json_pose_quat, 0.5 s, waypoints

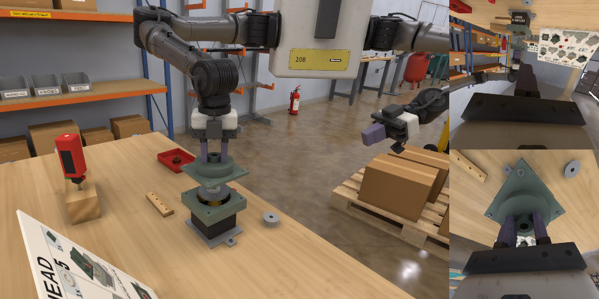R 525 -349 208, 0 0 -100, -3 100 0, 31. L 442 38 230, 23 -88 -43, 97 25 0, 0. Base. Camera 1073 -327 467, -91 0 -41, -1 100 2
{"right": {"position": [0.525, -0.349, 0.208], "rotation": [0.000, -0.015, 1.000, 0.001], "gripper": 0.031}, "left": {"position": [0.442, 0.038, 0.230], "rotation": [0.424, 0.517, 0.668, -0.327], "gripper": 0.000}, "base": [0.000, 0.000, 0.000]}

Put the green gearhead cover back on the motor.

{"right": {"position": [0.525, -0.349, 0.166], "rotation": [0.001, -0.015, 1.000, 0.001], "gripper": 0.000}}
